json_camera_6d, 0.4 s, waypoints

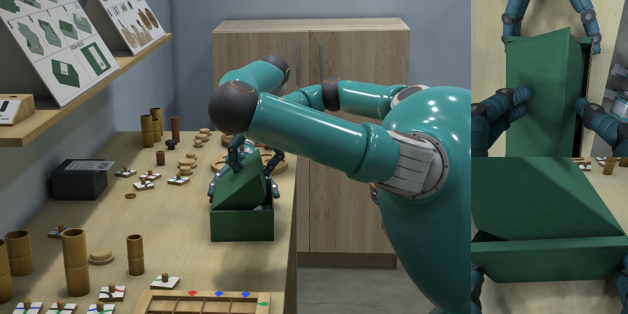R 20 90 1783, 0 73 -68, -100 3 3, 126, tips 0 -78 144, 12 78 144, -12 75 146. L 37 24 1682, -18 89 43, 98 18 4, 49, tips 0 35 145, 12 -28 146, -12 -34 146. Base. Camera 635, -3 -96 -29
{"right": {"position": [0.020, 0.090, 1.783], "rotation": [-0.037, -0.682, -0.730, -0.999, 0.026, 0.026], "gripper": 0.126, "thumb": [0.000, -0.078, 0.144], "index": [0.012, 0.078, 0.144], "middle": [-0.012, 0.075, 0.146]}, "left": {"position": [0.037, 0.024, 1.682], "rotation": [0.046, -0.425, 0.904, 0.983, 0.183, 0.036], "gripper": 0.049, "thumb": [0.000, 0.035, 0.145], "index": [0.012, -0.028, 0.146], "middle": [-0.012, -0.034, 0.146]}, "base": [0.000, 0.000, 0.000]}

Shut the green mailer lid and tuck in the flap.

{"right": {"position": [0.019, 0.091, 1.783], "rotation": [-0.037, -0.682, -0.730, -0.999, 0.026, 0.026], "gripper": 0.123, "thumb": [0.000, -0.069, 0.147], "index": [0.012, 0.071, 0.147], "middle": [-0.012, 0.069, 0.148]}, "left": {"position": [0.032, 0.039, 1.686], "rotation": [0.045, -0.421, 0.906, 0.975, 0.216, 0.052], "gripper": 0.039, "thumb": [0.000, 0.034, 0.145], "index": [0.012, -0.029, 0.146], "middle": [-0.012, -0.036, 0.147]}, "base": [0.000, 0.000, 0.000]}
